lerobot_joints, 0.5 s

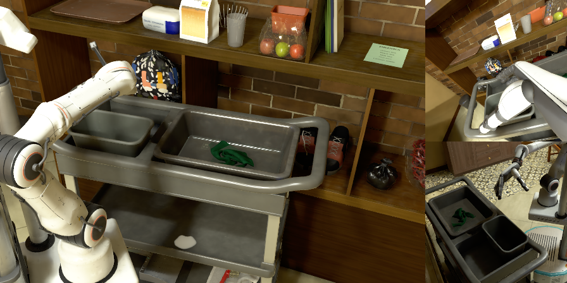R joints -45 -33 128 40 47 -2, 232 439 1225, -46 72 -53, 86 50 -7, 136, tips 21 -16 175, 30 148 177, 6 149 178, -18 150 173, -40 147 146. Torso joints 440. Camera 1 -1003 1933, 34 76 -56, 92 -40 2
{"j1.pos": -44.6, "j2.pos": -33.2, "j3.pos": 127.6, "j4.pos": 39.6, "j5.pos": 47.4, "j6.pos": -1.8, "grip.pos": 100, "thumb_x.pos": 21.3, "thumb_y.pos": -15.5, "thumb_z.pos": 175.3, "index_x.pos": 29.9, "index_y.pos": 148.5, "index_z.pos": 177.0, "middle_x.pos": 5.6, "middle_y.pos": 149.2, "middle_z.pos": 177.9, "ring_x.pos": -17.8, "ring_y.pos": 149.7, "ring_z.pos": 172.7, "little_x.pos": -39.9, "little_y.pos": 147.0, "little_z.pos": 145.9, "t1.pos": 439.8}

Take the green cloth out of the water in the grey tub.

{"j1.pos": -42.8, "j2.pos": -21.7, "j3.pos": 119.1, "j4.pos": 14.9, "j5.pos": 44.2, "j6.pos": 14.0, "grip.pos": 100, "thumb_x.pos": 21.2, "thumb_y.pos": -15.5, "thumb_z.pos": 175.3, "index_x.pos": 29.9, "index_y.pos": 148.4, "index_z.pos": 177.0, "middle_x.pos": 5.6, "middle_y.pos": 149.1, "middle_z.pos": 178.0, "ring_x.pos": -17.8, "ring_y.pos": 149.7, "ring_z.pos": 172.7, "little_x.pos": -39.9, "little_y.pos": 147.0, "little_z.pos": 145.9, "t1.pos": 439.8}
